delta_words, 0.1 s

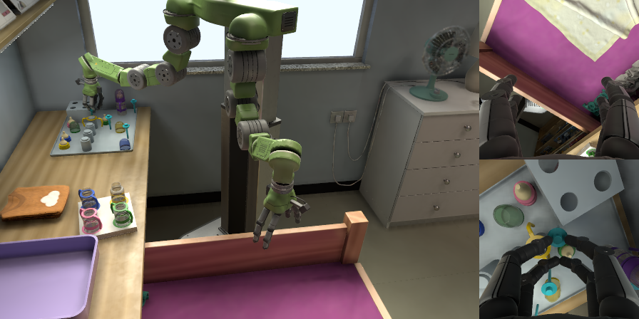R -720 875 1820, -11 99 13, 33 -9 94, 17, tips 18 -17 146, 18 16 146, -18 7 142, -18 -6 143. L 134 782 846, 0 100 0, -69 0 -72, 126, tips 18 74 147, 18 -74 147, -18 -74 147, -18 74 147. Base. Camera 977, 2 54 84, 100 -3 0

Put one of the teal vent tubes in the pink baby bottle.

R right 3 up 13 near 4 tipaway 0 close 15t500509497i500487495m500497499r500503499 L right 0 tipaway 0 B500500500
